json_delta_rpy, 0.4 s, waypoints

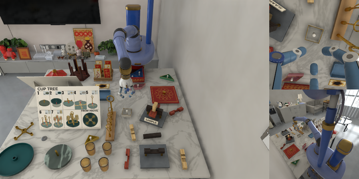R 690 -56 193, 1 0 -100, -36 -93 0, 38, tips 0 -27 147, 23 13 147, -24 13 147. Base. Camera 1626 -17 1027, -77 1 -64, 2 100 0

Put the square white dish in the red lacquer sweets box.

{"arm": {"position": {"x": 2.4, "y": 0.0, "z": -132.5}, "rotation": {"roll": 0.0, "pitch": -0.2, "yaw": 0.5}, "grip": 0.26, "thumb": {"thumb_x": 0.0, "thumb_y": 0.6, "thumb_z": 0.0}, "index": {"index_x": -0.2, "index_y": -0.1, "index_z": 0.6}, "middle": {"middle_x": 1.4, "middle_y": -0.5, "middle_z": 0.0}}, "base": {"forward": -0.4, "left": -0.2, "turn_left": 0.0}}
